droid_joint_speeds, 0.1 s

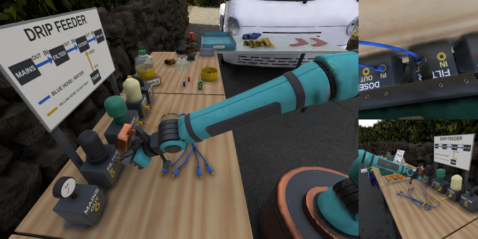R joints 3 18 100 -16 10 17, 973 -60 832, 79 -9 -61, 11 99 0, 13. Camera 760 291 1308, 3 -77 -64, -100 -1 -4

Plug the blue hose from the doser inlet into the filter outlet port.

[0.00, 0.08, -0.12, 0.07, 0.04, -0.07, 1.00]
